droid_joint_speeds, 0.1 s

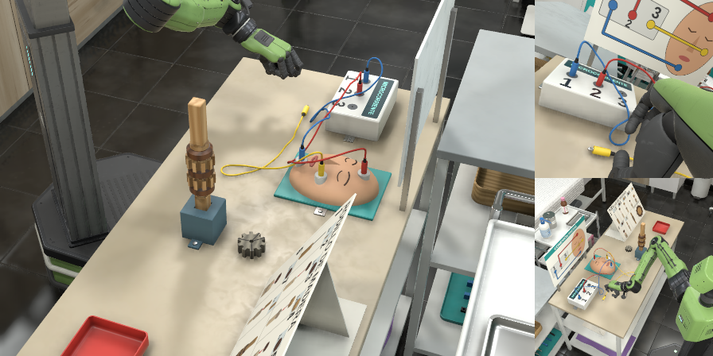R joints -40 78 130 -75 121, 372 -442 91, 28 -9 -96, 54 -81 23, 12, tips 17 28 107, 17 66 107, 7 43 74, -10 40 66. Torso joints 710. Base. Camera -310 -1953 1155, 30 71 -64, 92 -38 0

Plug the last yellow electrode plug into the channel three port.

[-0.15, 0.20, 0.02, 0.01, 0.25, 0.87, 0.000, 0.000, 0.000, 0.000, 0.000, 0.000, 0.000, 0.000, 0.000, 0.000, 0.000, 0.000, 0.000, 0.039, 0.000, 0.20]
